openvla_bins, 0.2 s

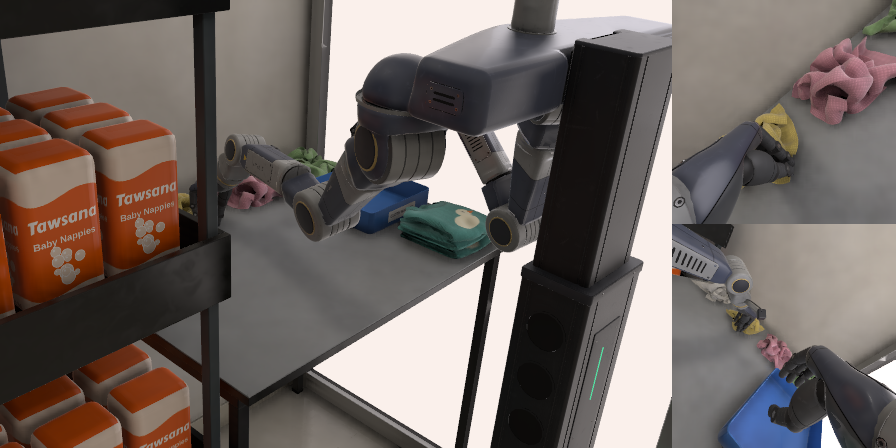R 71 -152 1647, -29 81 52, -86 -46 23, 41, tips 15 19 124, 21 75 126, 4 75 125, -12 76 122, -28 77 109. L -268 -12 1694, -8 88 46, 71 38 -60, 0, tips 14 -42 126, 22 -51 126, 4 -49 125, -12 -47 122, -27 -49 109. Base. Camera 1560, 6 -90 -44

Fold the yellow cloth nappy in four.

128 128 128 128 128 128 111 128 128 128 128 128 128 128 128 128 128 128 128 128 128 128 128 128 128 128 128 128 0 129 119 125 127 132 127 128 128 127 128 128 128 128 128 128 128 128 128
